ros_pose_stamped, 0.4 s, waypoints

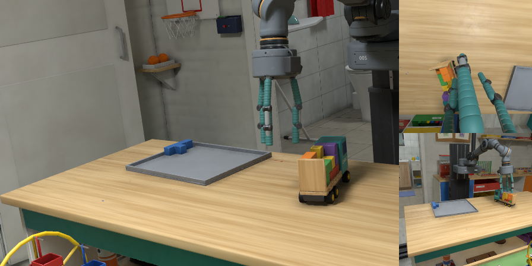R 758 76 148, 20 5 -98, 70 -70 10, 72. Base. Camera 1923 949 533, -70 -67 -23, -66 74 -12
pose: {position: {x: 0.7578, y: 0.0755, z: 0.1484}, orientation: {x: 0.917, y: 0.385, z: 0.102, w: 0.014}}
gripper: {position: 0.0715}
base: {forward: 0.0000, left: 0.0000, turn_left: 0.000}

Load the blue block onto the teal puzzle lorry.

pose: {position: {x: 0.7571, y: 0.0785, z: 0.1473}, orientation: {x: 0.918, y: 0.384, z: 0.101, w: 0.013}}
gripper: {position: 0.0709}
base: {forward: 0.0000, left: -0.0383, turn_left: 0.000}
